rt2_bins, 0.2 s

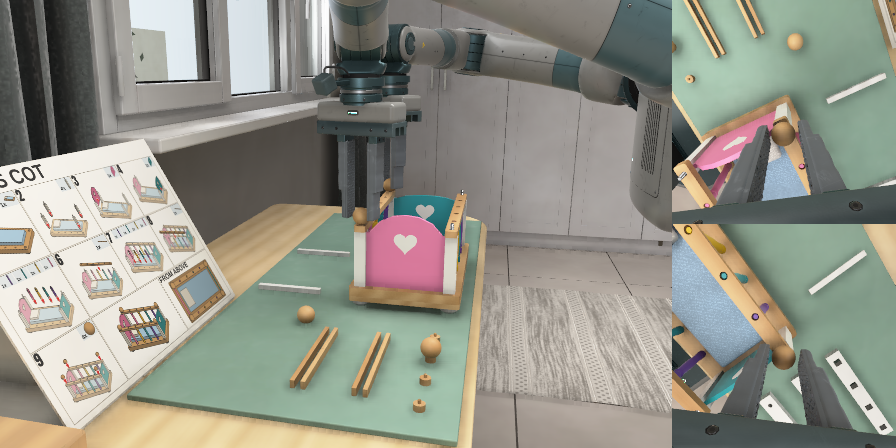R 541 -189 162, 0 0 -100, 72 -70 -1, 33. L 540 81 162, 0 0 -100, 96 -29 0, 33. Base. Camera 343 985 374, 25 -94 -24, -97 -25 0

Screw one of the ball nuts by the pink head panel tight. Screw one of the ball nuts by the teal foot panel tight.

0 128 129 128 128 128 129 254 128 128 128 129 128 128 255 128 128 128
